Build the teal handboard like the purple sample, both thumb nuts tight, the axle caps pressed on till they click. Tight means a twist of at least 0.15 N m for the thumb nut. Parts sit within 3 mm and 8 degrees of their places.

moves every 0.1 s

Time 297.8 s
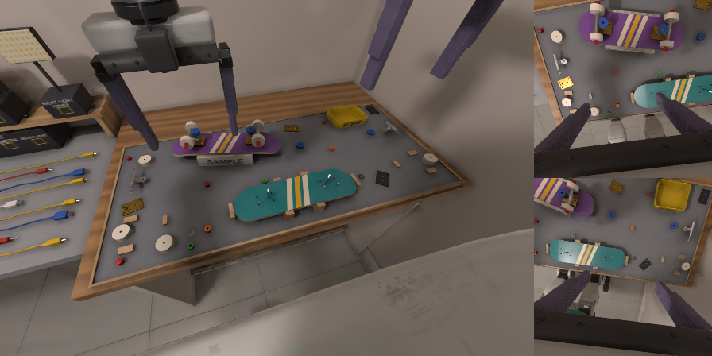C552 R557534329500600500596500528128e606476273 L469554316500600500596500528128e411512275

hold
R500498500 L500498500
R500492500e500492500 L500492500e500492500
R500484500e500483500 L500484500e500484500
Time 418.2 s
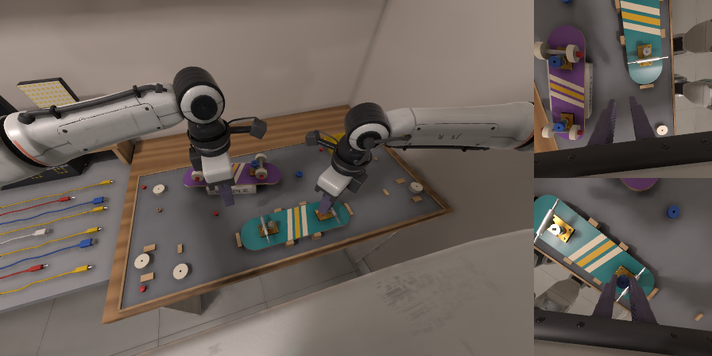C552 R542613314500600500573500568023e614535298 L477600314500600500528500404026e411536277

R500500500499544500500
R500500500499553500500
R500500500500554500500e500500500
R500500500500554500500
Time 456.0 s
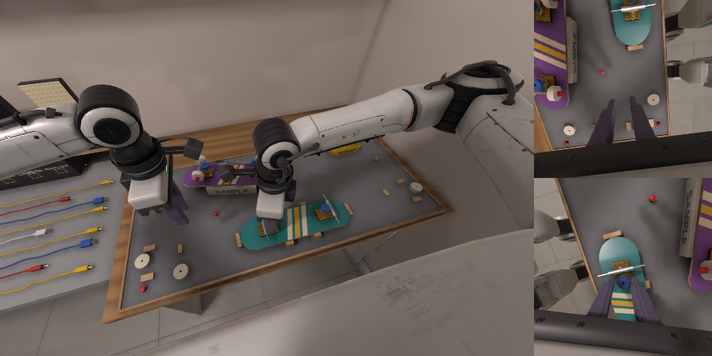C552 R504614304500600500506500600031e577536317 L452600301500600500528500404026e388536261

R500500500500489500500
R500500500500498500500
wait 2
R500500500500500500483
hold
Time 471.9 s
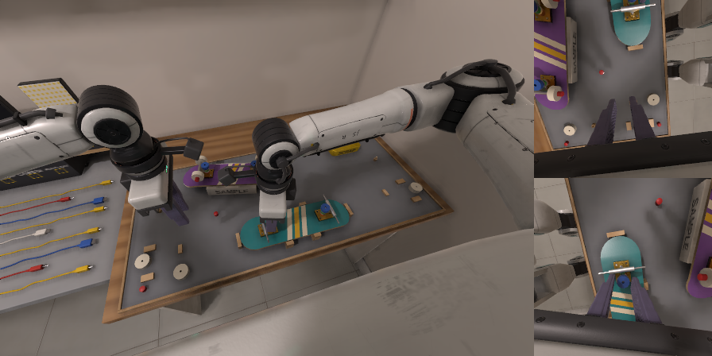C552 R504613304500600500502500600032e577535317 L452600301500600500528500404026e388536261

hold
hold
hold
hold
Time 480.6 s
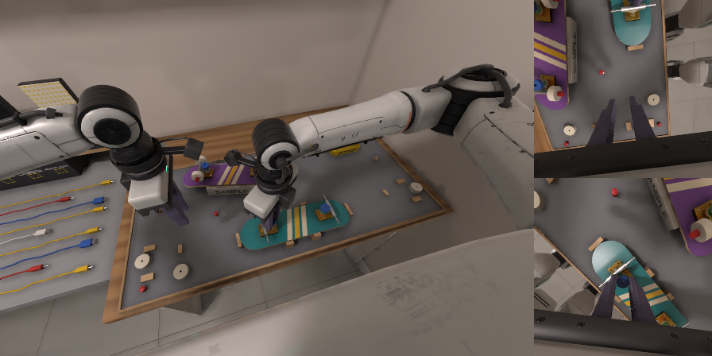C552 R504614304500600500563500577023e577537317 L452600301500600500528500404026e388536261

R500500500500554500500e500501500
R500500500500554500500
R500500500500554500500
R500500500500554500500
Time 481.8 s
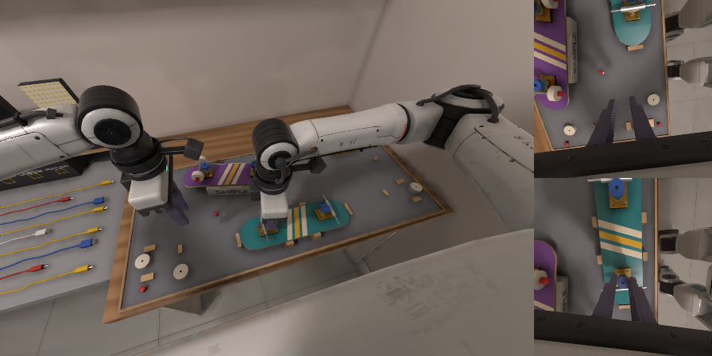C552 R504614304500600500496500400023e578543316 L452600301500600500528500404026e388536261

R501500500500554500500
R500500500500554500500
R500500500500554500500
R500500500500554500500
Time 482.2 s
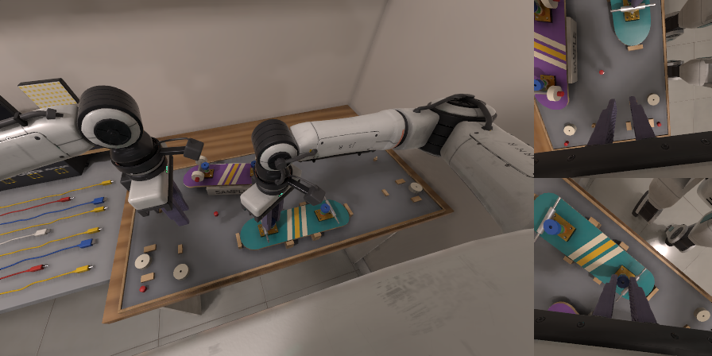C552 R504614304500600501424500435023e578547316 L452600301500600500528500404026e388536261

R500500500499555500500e501504499
R500500500499551500500
R500500500500532500500
hold
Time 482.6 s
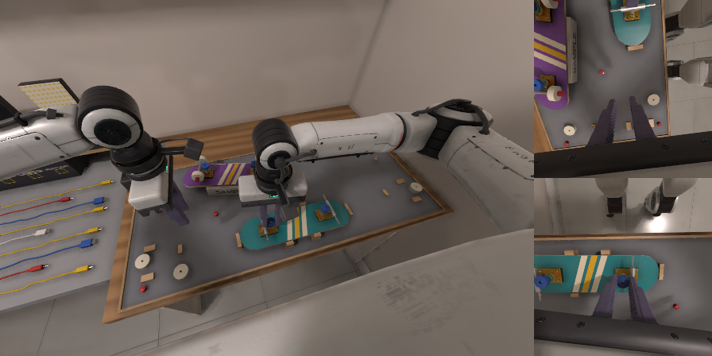C552 R504614304500600500401500489023e578549315 L452600301500600500528500404026e388536261

hold
hold
R500500500500524500500
R500500500500545500500
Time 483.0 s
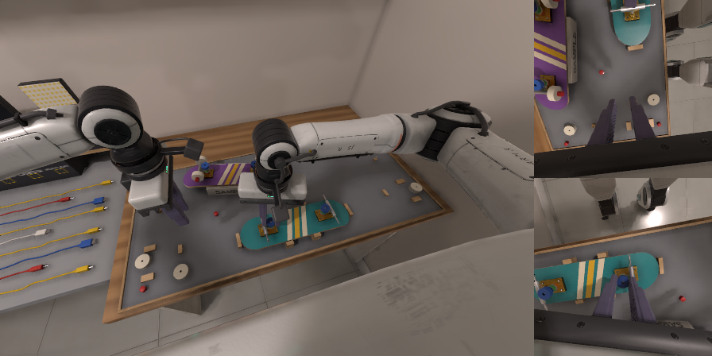C552 R504614304500600500401500513023e578550315 L452600301500600500528500404026e388536261

R500500500500533500500
hold
hold
R500500499500501500500
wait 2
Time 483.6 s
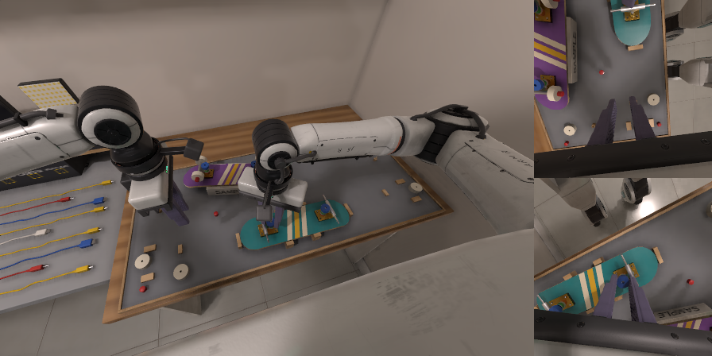C552 R504614304500600500405500532023e578551315 L452600301500600500528500404026e388536261

R500500499500525500500
R500500500500545500500
R500500500500533500500
hold
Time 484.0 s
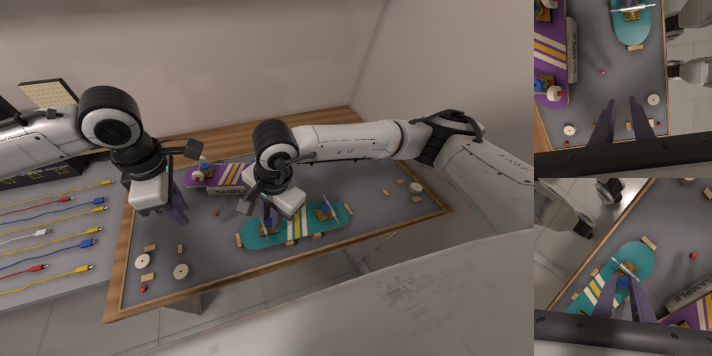C552 R504614304500600500426500568024e578553314 L452600301500600500528500404026e388536261

hold
R500500500500501500500
hold
R501500500500501500514
R501500500500501500509
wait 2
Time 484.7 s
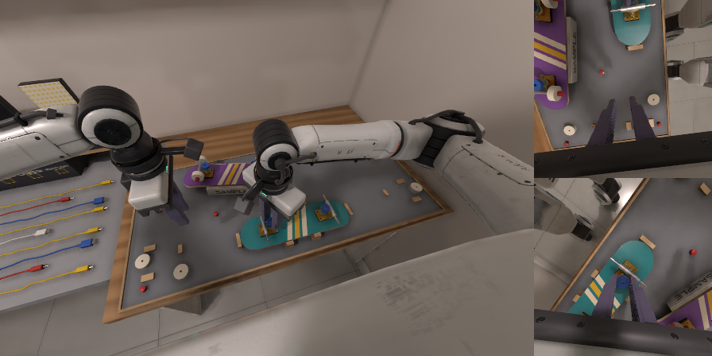C552 R504614304500600500428500569024e578553314 L452600301500600500528500404026e389536261

hold
hold
R499499500 L498500499
R499491500 L491499497
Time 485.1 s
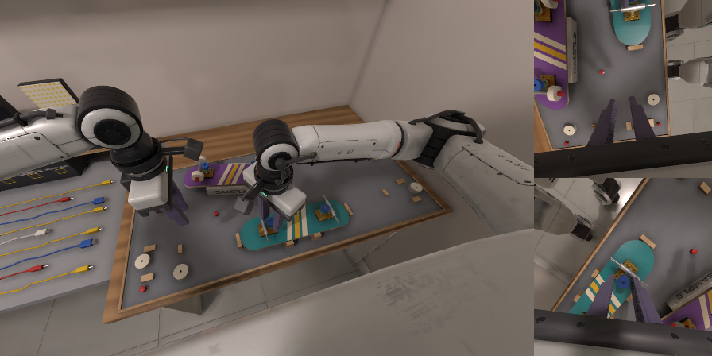C552 R504614304500600500428500570033e578553314 L451600301500600500528500404026e388536261

R498484499500498500519 L481497495
R492484496502491498500 L470495492
R485489493505482496500 L464494490
R479496491507476495500 L464495489
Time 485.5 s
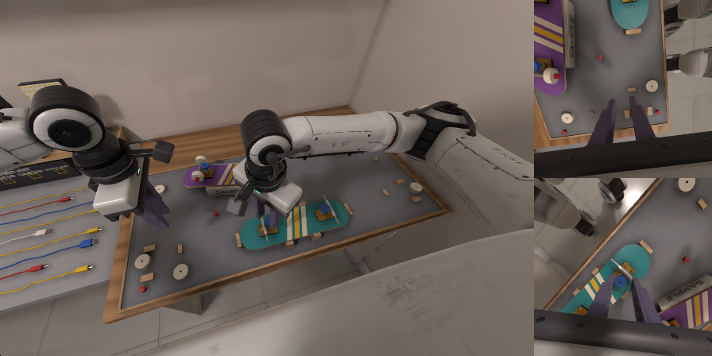C552 R501608303502600503422500562033e571550316 L442598298500600500528500404026e380535251

R476502490508473496500e462484507 L468498490
R476504489508472496500e463478506 L480504494
R476504489509472497500e465485502 L492509498
R476505489509472499500 L498507500
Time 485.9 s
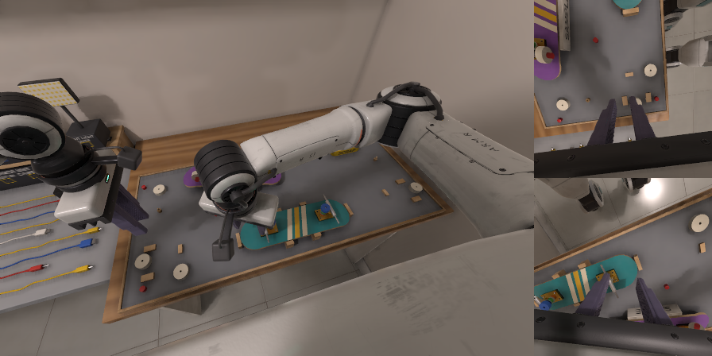C552 R490609297504598519402500520052e555543318 L430599295500600500528500404026e376536243

R476505489509472500500 L499503500
R475504488509472501500
R475504489509472502500
R476504489509472503500
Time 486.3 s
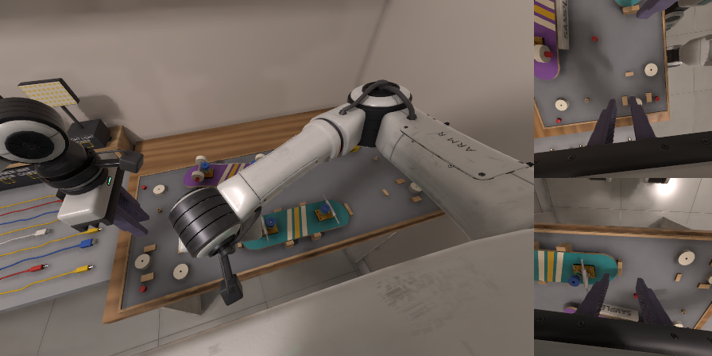C552 R480611293494595530402500482052e543542317 L430600295500600500528500404026e376536243

R476504489509472504500
R475504489508472505500
R475505488508472505500e495495500
R476505489507472506500e500494501
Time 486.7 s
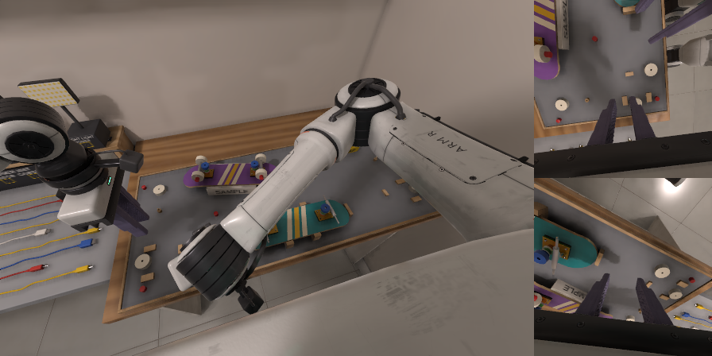C552 R468613288471589536422500438052e539540316 L430600295500600500528500404026e376536243

R476504489506472507500e505495502
R476504489505472508500e509498502
R476504489504472508500e514502503
R476504489504472509500e518505504 L500500500
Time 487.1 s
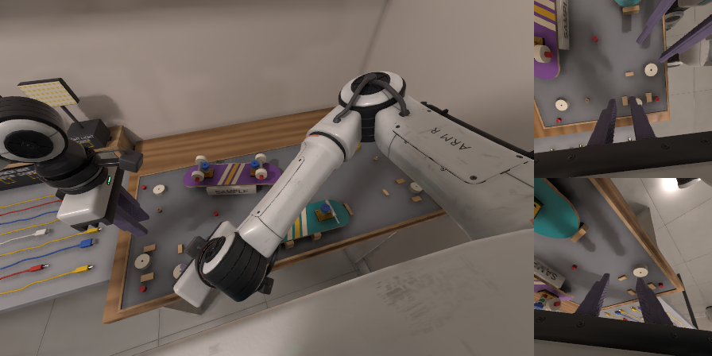C552 R457615283448581526455500410052e542539317 L430600295500600500528500404026e376536243

R476504489503472510500
R477504490501473509500
R479505491500476508500
R485509494500484506500
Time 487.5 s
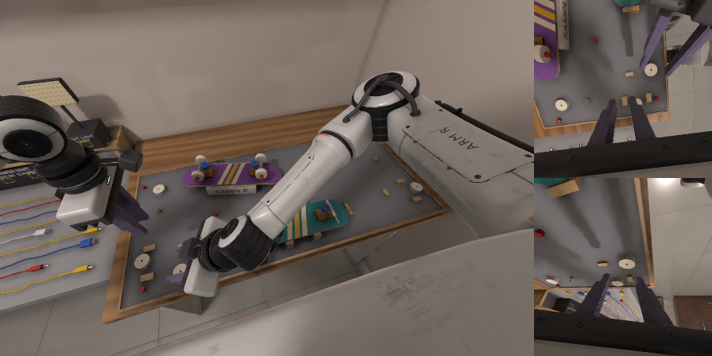C552 R447617278432573504495500400052e548539318 L430600295500600500528500404026e376536243

R493513498500492503500e508517499
R498509500e508516499
Re503507499
hold
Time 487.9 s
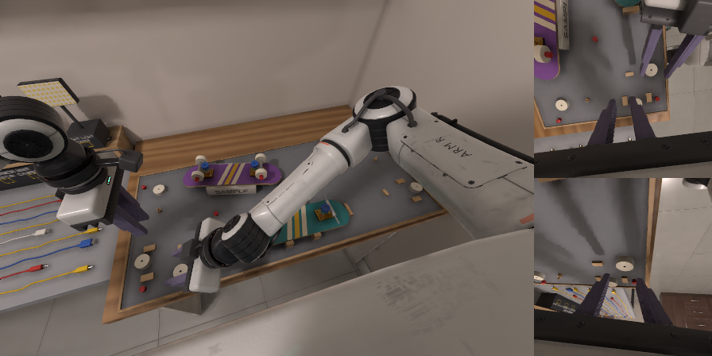C552 R445620277430571499502500400052e550545317 L430600295500600500528500404026e376536243

hold
R499511500e503516497
R499522500e506529494
R500520501e506525494
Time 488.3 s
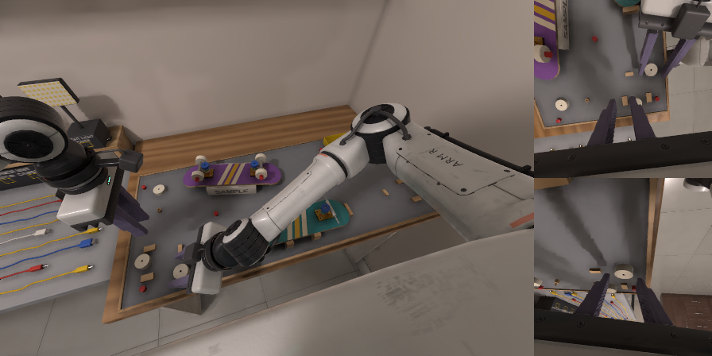C552 R445626277430571499502500400052e551551316 L430600295500600500528500404026e376536243

R500512501e506516496
R500505500
hold
R500500500
R500500500500500500473
hold
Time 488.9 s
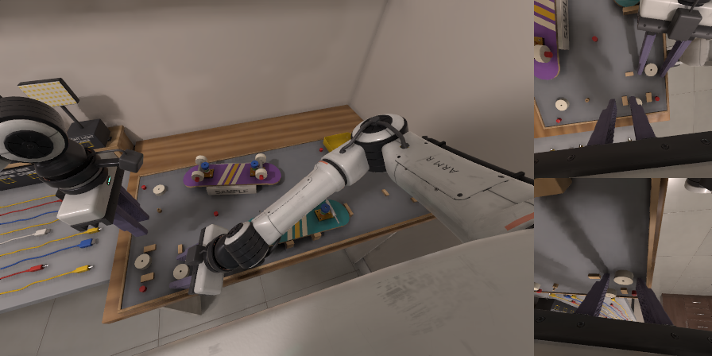C552 R445629277430571499502500400052e553555315 L430600295500600500528500404026e376536243

R500500500
hold
hold
hold
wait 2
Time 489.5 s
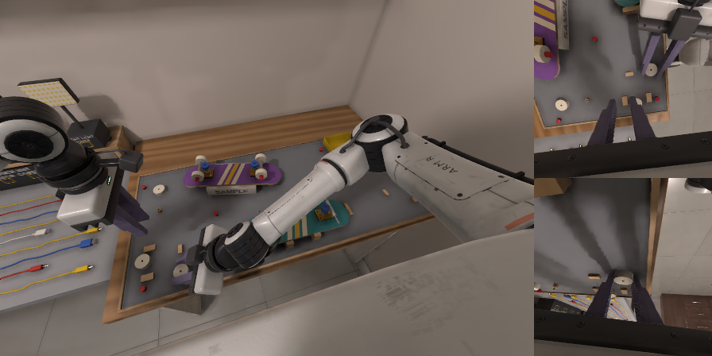C552 R445629277430571499502500400034e553555315 L430600295500600500528500404026e376536243

R500493500
R501485501
R511476507499504495500
R523469513499509489500e500457510
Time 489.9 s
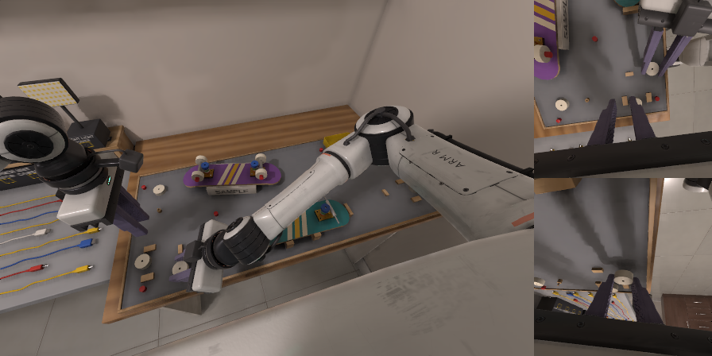C552 R447622278431573500499500400034e553550317 L430600295500600500528500404026e376536243

R532467518499512485500e500445509
R538468521498514482500
R542470523497516480500
R544473524496517479500
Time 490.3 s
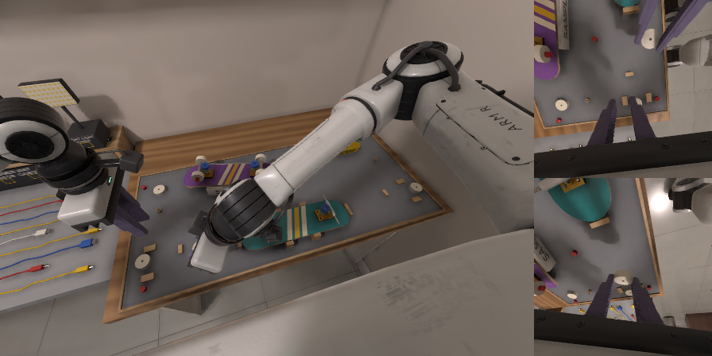C552 R460610286449586509482500402034e555527319 L430600295500600500528500404026e376536243

R547482526493518478500
R550490528491519477500
R551496529490520478500e514484497
R551499528489520479500
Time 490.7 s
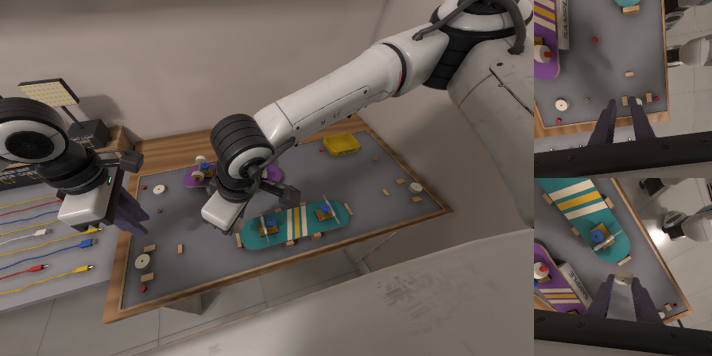C552 R484603299486599507452499413034e562516318 L430600295500600500528500404026e376536243

R551500528487519480500
R550500527485519481500
R549501527484519482500
R548501527484518484500
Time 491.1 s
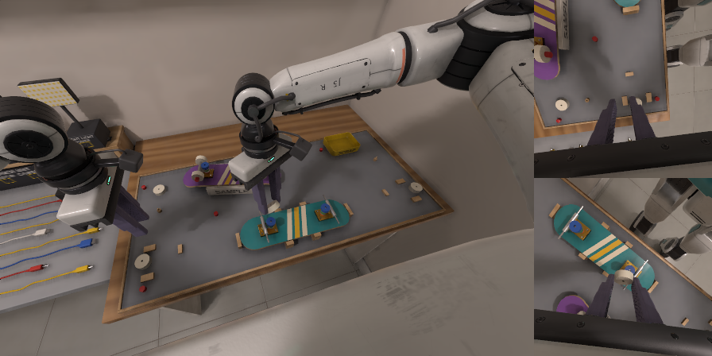C552 R506602311513598485428499431034e570518318 L430600295500600500528500404026e376536243

R547500526484518486500
R546500525483517487500
R545500525483517488500
R544502525483516489500
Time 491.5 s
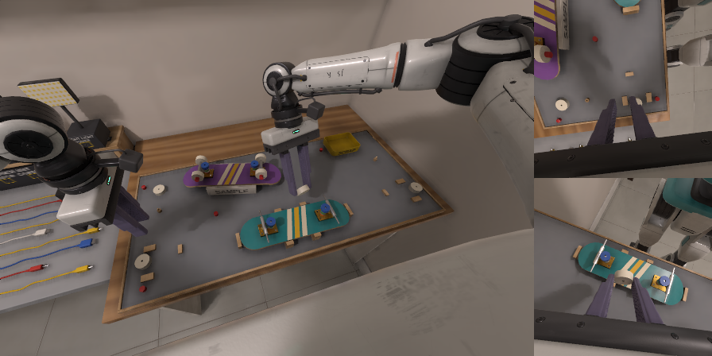C552 R524602321523588458414499450034e574524318 L430600295500600500528500404026e376536243

R541507523483515491500
R535513519485513493500
R523523512491508496500
R510531506497503498500
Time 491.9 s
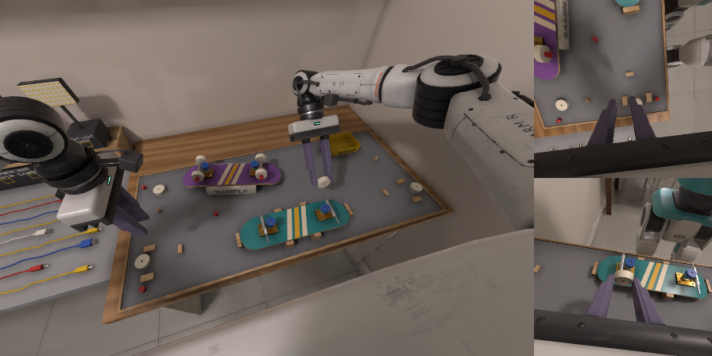C552 R540606330520572433404499471034e570535319 L430600295500600500528500404026e376536243

R503530502
R501524501
R500514501
R500505501500500500500
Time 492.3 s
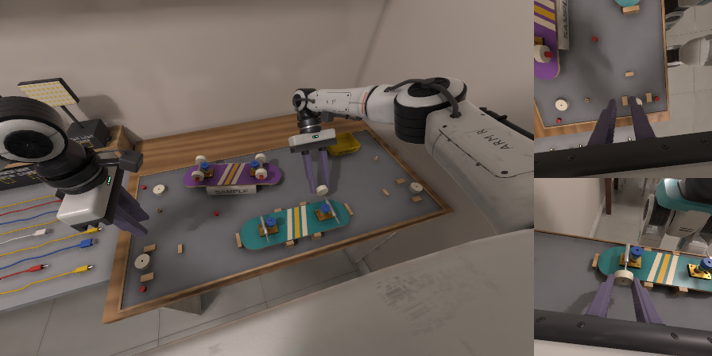C552 R542618331520571432404500472034e566541318 L430600295500600500528500404026e376536243

hold
hold
R500499497500501500500
R500499494
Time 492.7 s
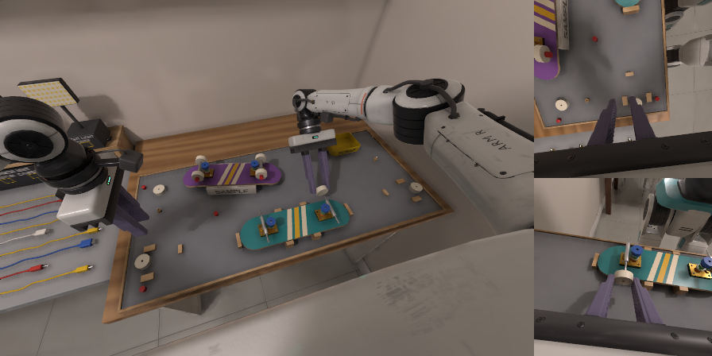C552 R542618331520571432404500472034e566542318 L430600295500600500528500404026e376536243

R501500492500501500500
R502500492
hold
hold
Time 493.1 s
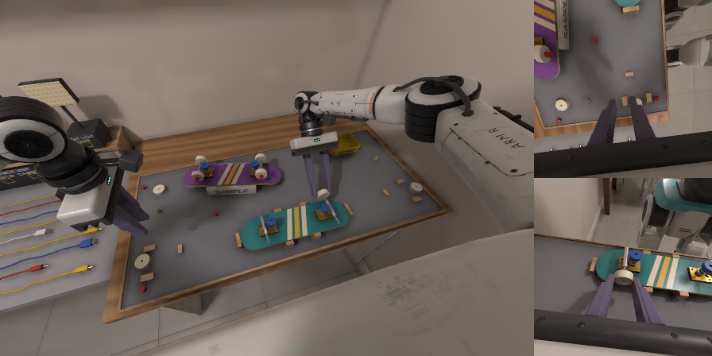C552 R543618328519571432404500473034e570540318 L430600295500600500528500404026e376536243

hold
R501500495
R503500490e509493500
R503500491e511493498
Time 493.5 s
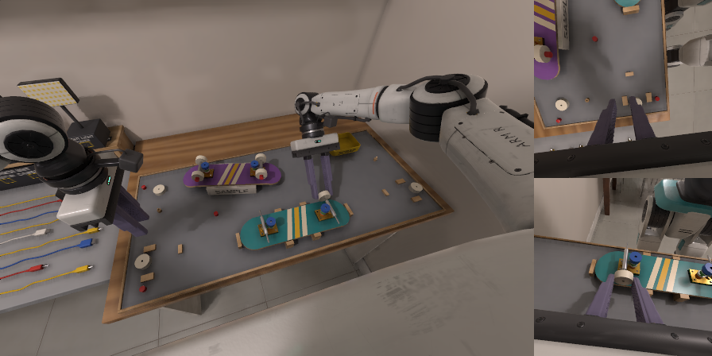C552 R543618326519571432404500473034e572539318 L430600295500600500528500404026e376536243

R502500494
R501500497
hold
hold
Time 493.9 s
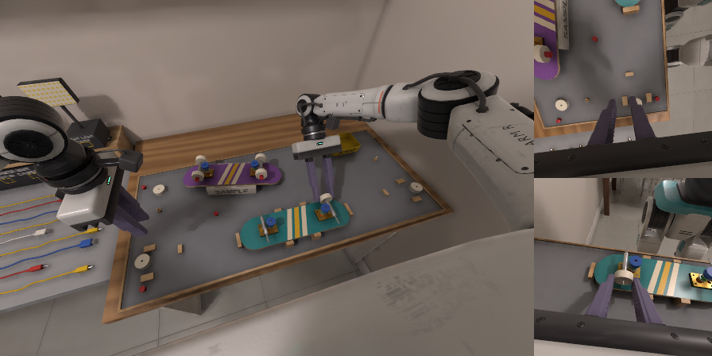C552 R544618324519571432404500473034e574538318 L430600295500600500528500404026e376536243

R500500500500500500514
R500500500500500500510
hold
hold
hold
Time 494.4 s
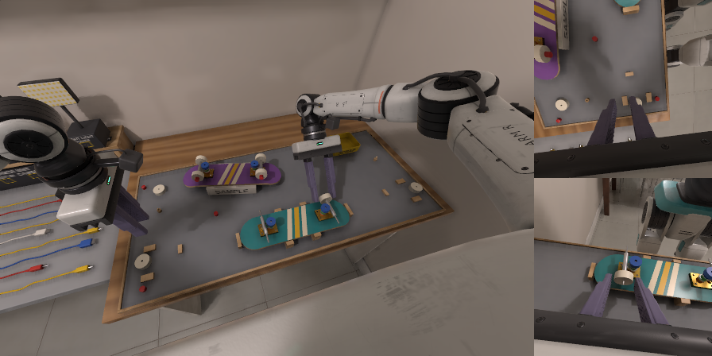C552 R544618324519571432404500473044e574538318 L430600295500600500528500404026e376536243

hold
R499498502
R496488511
R494479521502501500478
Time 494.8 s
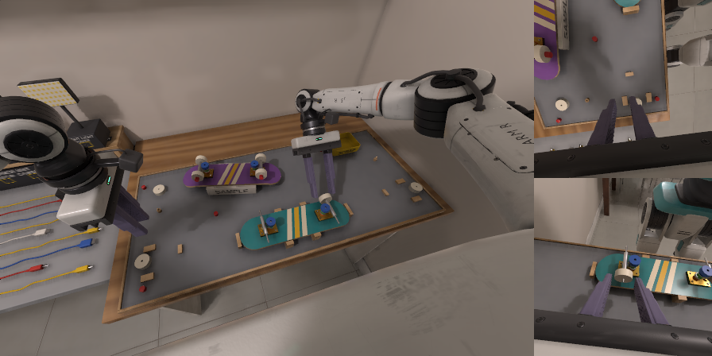C552 R543614328519571432404500473034e572538318 L430600295500600500528500404026e376536243

R497482527508506502500
R502490530515511503500
R506497530521516503500
R507502530524518502500
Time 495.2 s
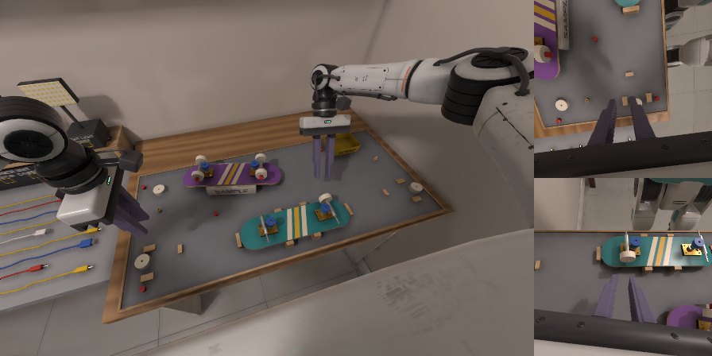C552 R544611341505586450400501492022e580531317 L430600295500600500528500404026e376536243

R508504530526519501500
R508503530526519500500
R508503529525519497500
R508503529525519495500
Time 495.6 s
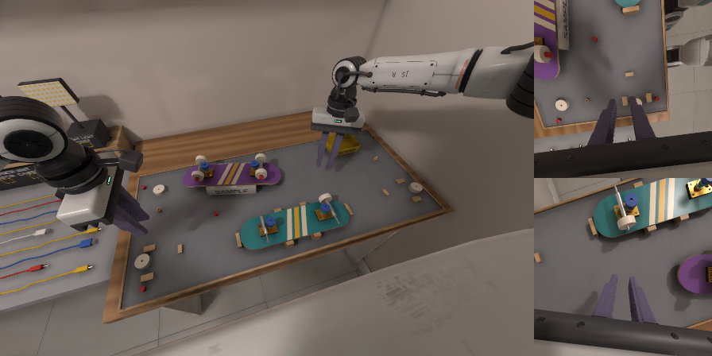C552 R547612354498599487402501522022e596525310 L430600295500600500528500404026e376536243

R507504530525518493500e513487491
R508504530524518492500
R508503529523519490500
R508504529523519488500
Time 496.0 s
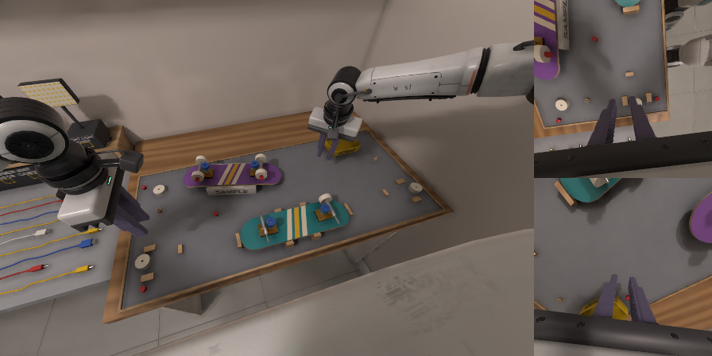C552 R551614367513597522413501548022e598521309 L430600295500600500528500404026e376536243

R508504530522519486500e472502514
R508504530521519485500e467512516
R509504530520519483500
R509504530519519482500
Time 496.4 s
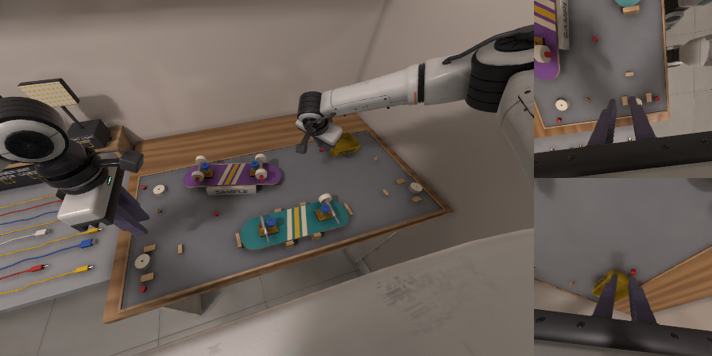C552 R554616381544579542430501571022e583524316 L430600295500600500528500404026e376536243

R508503529517519481500e442529513 Le500499500
R507503525515517482500e444538507
R505509516510512487500
R503513507505506493500
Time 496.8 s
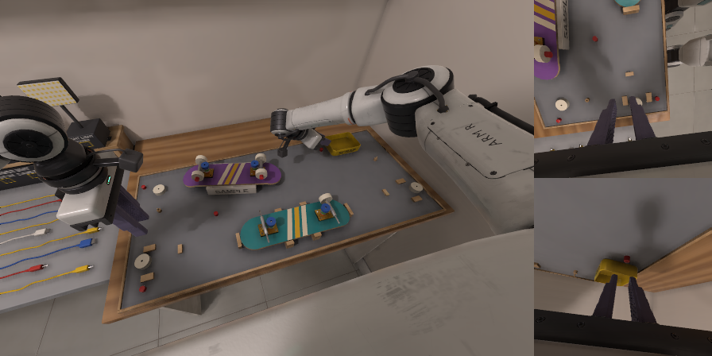C552 R557618389567560543446500584022e560538319 L430600295500600500528500404026e376535243

R502508502502502497500
R500503500
R500501500
hold
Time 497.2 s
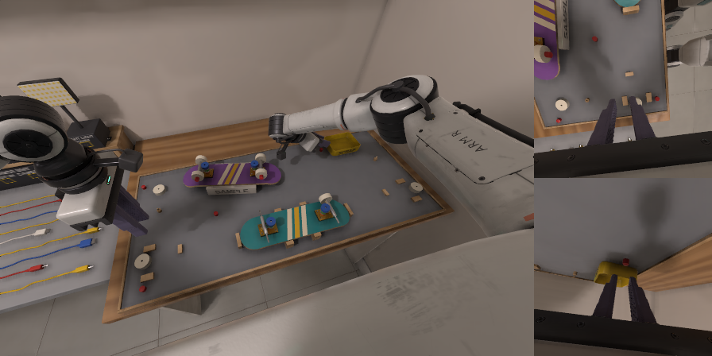C552 R557620390570557543448500585022e557541319 L430600295500600500528500404026e376535243

R500502500
R501511500
R501521501
R500520501
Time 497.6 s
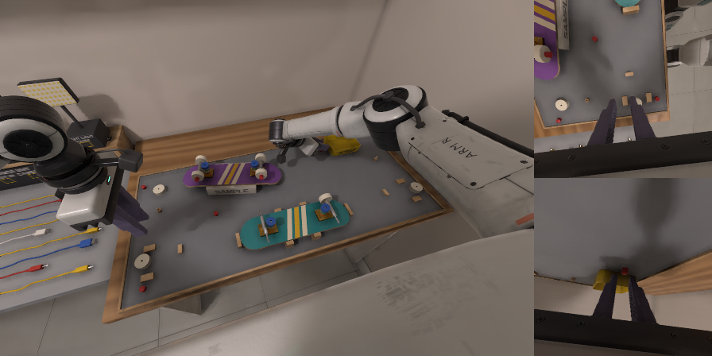C552 R557626390570558543448500585022e555545318 L430600295500600500528500404026e376535243

R500512501
R500505500500500500500
hold
hold
R500500500500500500478
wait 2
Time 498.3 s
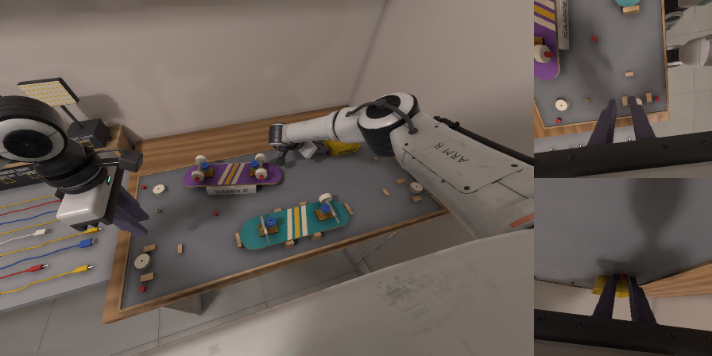C552 R557628391570557543448500585022e554547317 L430600295500600500528500404026e376535243

hold
hold
hold
hold
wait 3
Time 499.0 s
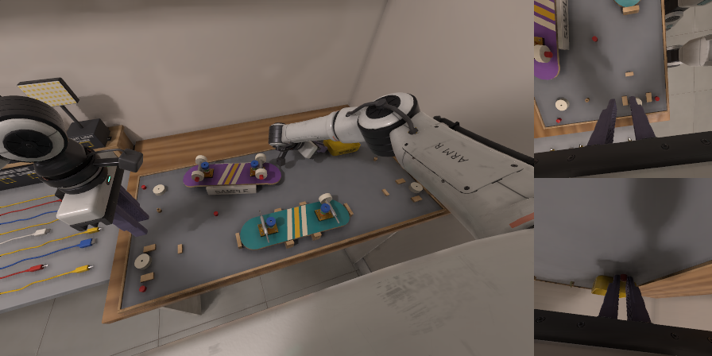C552 R557628391570557543448500585012e554547317 L430600295500600500528500404026e376535243

R500493500
R500487499499499501500
R498485493496495505500
R496486484493490510500
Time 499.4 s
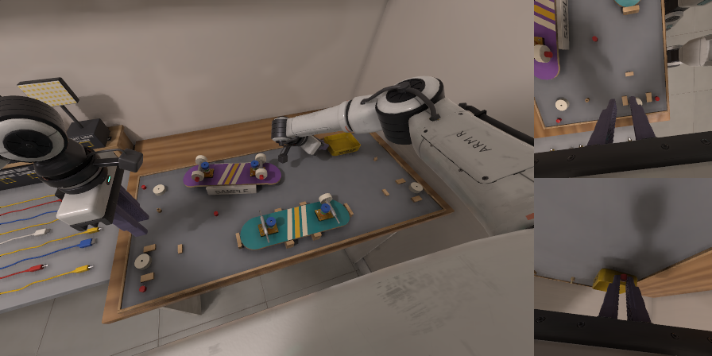C552 R556623388564563545443500582012e560541319 L430600295500600500528500404026e376535243

R495489477489486514500
R493493471485483516500
R492496469483481517500
R491496469482481516500
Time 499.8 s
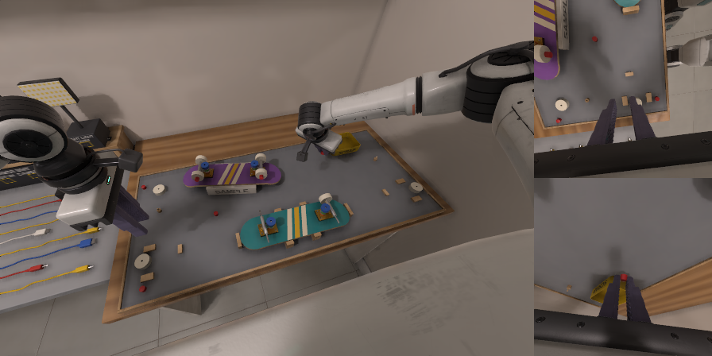C552 R554620376535584542423500564012e585529316 L430600295500600500528500404026e376535243

R491496470481481515500
R491496470480481513500
R491497470479481511500
R492497470478480510500
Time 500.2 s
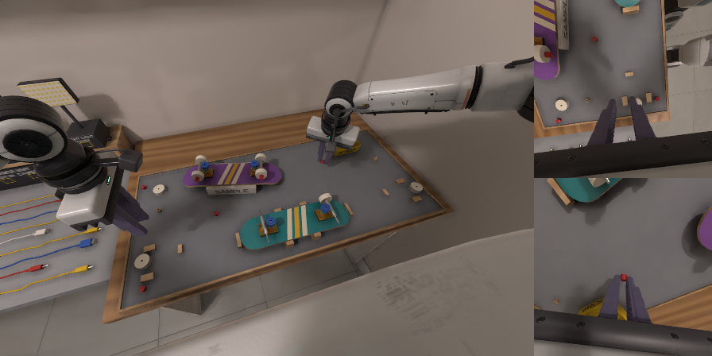C552 R550618364512597523409501542012e600526309 L430600295500600500528500404026e376535243

R492496470477480509500
R492496469477481507500
R492497469477481504500
R492497470476481503500
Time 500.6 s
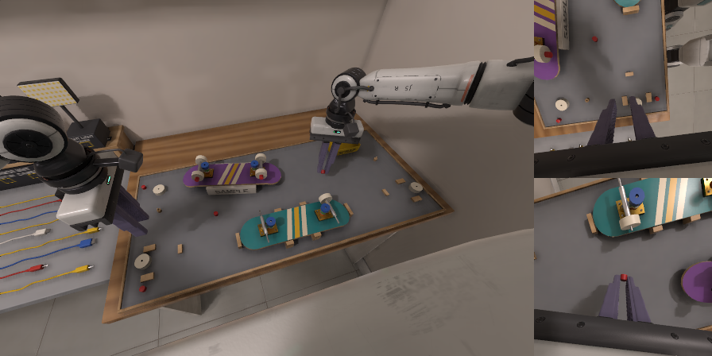C552 R546616349499599486400500510012e600527309 L430600295500600500528500404026e376535243

R492497470476481501500
R492497470477481499500
R492496471478481498500
R493497473480482497500e463509514
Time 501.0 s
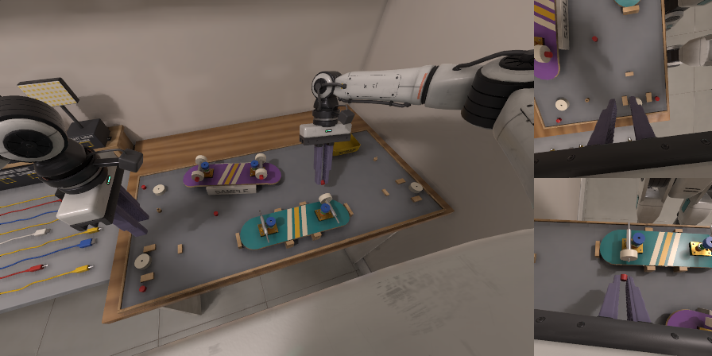C552 R543615336509588453402500481012e587531315 L430600295500600500528500404026e376535243

R495504481485487497500e469507509
R497510490492494498500e481511505
R500509496497498499500e492509502
R501504499e499502500
